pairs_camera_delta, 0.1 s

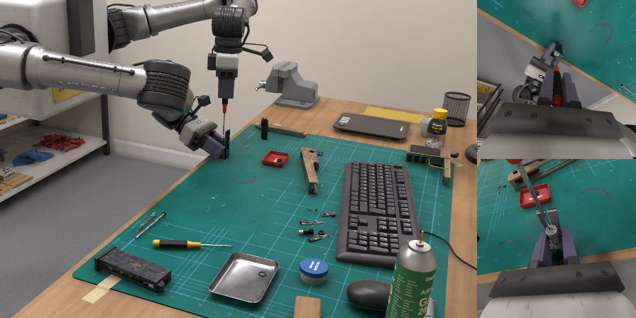R -46 -27 1438, 80 58 -18, -43 32 -84, 21. L -32 -168 1376, -5 92 39, 1 39 -92, 14. Base. Camera 554, 5 -92 -38

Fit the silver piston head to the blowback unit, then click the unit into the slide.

R: position x=+0 y=+0 z=+0 grip=-12 | L: rotation rx=+1.4 ry=-27.2 rz=-11.3 grip=-14
